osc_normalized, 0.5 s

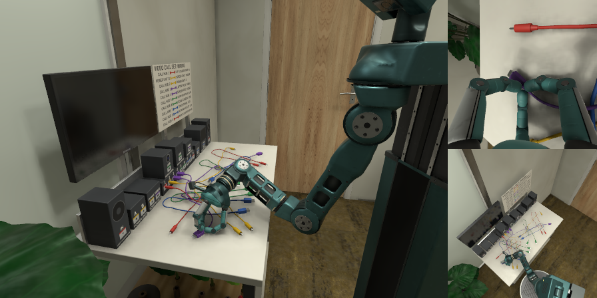R 506 -87 7, 42 41 -81, -58 -57 -58, 7, tips 0 -11 137, 11 6 137, -10 6 137. Base. Camera 465 579 535, -4 -94 -35, -100 5 -1

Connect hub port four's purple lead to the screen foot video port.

[0.006, 0.006, 0.001, 0.000, 0.000, 0.000, 1.00, 0.000, -0.002, -0.018, -0.012, -0.010, -0.024, 0.020, -0.014, -0.024, 0.000, 0.000, 0.000]
